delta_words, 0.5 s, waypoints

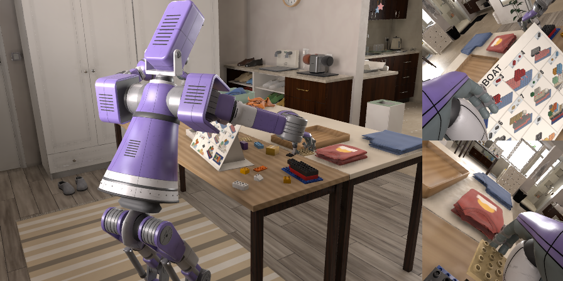R 410 603 1692, 21 98 7, 86 -22 46, 58, tips 16 15 107, 21 89 127, 3 89 125, -10 40 66. L -117 385 1984, 0 100 0, -100 0 -3, 46, tips 15 -17 124, 23 -78 125, 6 -78 125, -10 -41 66. Base. Camera 1498, -1 30 95, 100 3 0

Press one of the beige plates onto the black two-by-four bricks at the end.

R left 1 down 18 near 84 tipnear 1 cw 5 tipright 1 close 3t499501500i500498500m500498500r500500500 L right 0 open 1t500500500i500500500r500500499 B500500500
